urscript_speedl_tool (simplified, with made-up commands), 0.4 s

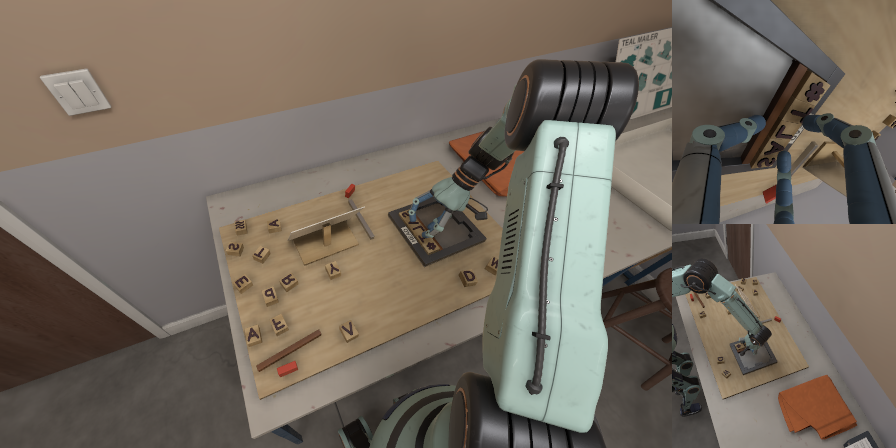R 241 659 510, -45 87 -20, -80 -49 -35, 49, tips 0 -33 147, 28 16 147, -28 17 147. Base. Camera 711, 0 79 62, 100 0 0

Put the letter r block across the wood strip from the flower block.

speedl(in_tool([0.034, 0.058, -0.034, 0.03, -0.01, 0.19]), a=5)
rq_move(159)
set_thumb([0.000, -0.005, 0.000])
set_index([0.005, 0.003, 0.000])
set_middle([-0.006, 0.003, 0.000])
set_base([0.000, 0.000, 0.000])
